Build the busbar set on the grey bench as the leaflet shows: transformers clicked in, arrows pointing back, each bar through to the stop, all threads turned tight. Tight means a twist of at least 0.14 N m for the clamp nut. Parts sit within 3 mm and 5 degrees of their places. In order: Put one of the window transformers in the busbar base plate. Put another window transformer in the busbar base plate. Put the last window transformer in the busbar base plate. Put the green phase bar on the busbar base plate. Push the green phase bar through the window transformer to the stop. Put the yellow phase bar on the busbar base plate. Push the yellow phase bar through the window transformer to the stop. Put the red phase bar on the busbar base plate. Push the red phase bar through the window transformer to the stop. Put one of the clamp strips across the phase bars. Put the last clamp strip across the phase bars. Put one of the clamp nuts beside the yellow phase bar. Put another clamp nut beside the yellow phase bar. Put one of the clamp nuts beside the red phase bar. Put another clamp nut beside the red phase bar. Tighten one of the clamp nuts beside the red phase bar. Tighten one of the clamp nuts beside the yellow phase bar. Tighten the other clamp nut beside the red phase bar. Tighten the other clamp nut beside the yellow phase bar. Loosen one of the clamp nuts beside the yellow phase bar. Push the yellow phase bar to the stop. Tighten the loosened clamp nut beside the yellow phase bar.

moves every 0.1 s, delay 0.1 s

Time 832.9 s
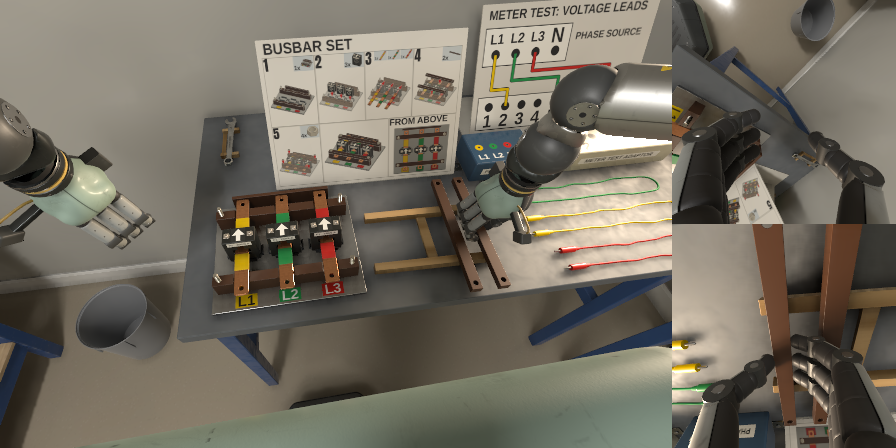C556 R570640346499599510401500487017t500481646i523515647m500516647r477516647e625540298 L412606331491594532427472562054t500537645i523465647m500465647r477465647e361526265 E491556

Rt500518492i500493497m500493497r500493497
Rt500522490i500490496m500490496r500490497
Ri500489496m500489496
Rr500489497
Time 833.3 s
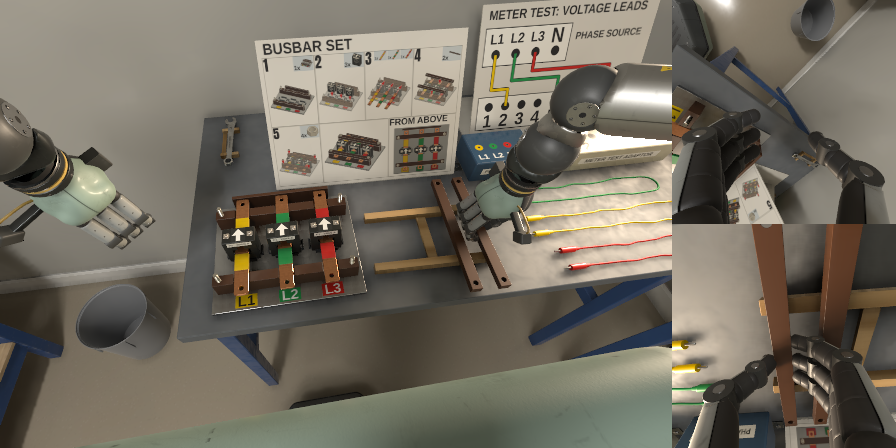C556 R570640346499599510401500487015t500483644i523515647m500516646r477516646e625540298 L412606331491594532427472562054t500537645i523465647m500465647r477465647e361526265 E491556

R499497499
R498489499
R494479500500498500500
R482472501500490500500
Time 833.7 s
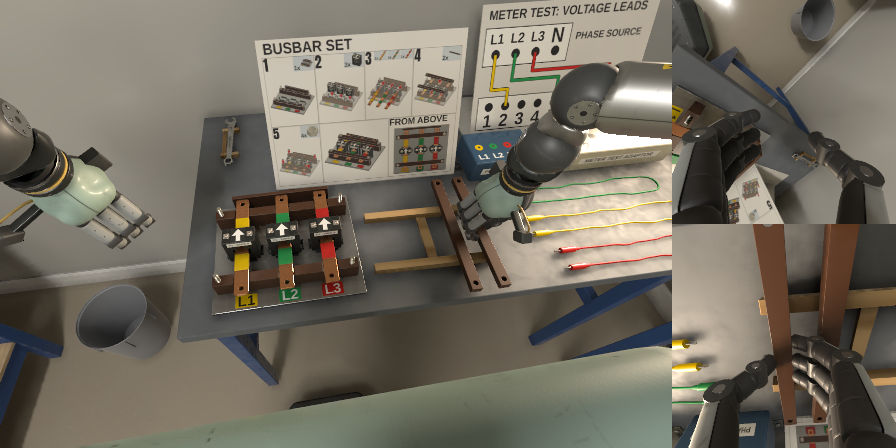C556 R570638346499599510401500487015t500483644i523515647m500516646r477516646e625539298 L412606331491594532427472562054t500537645i523465647m500465647r477465647e361526265 E491556

R468471501500482500500
R456474503500478500500
R448480503500475500500
R442486504500473501500
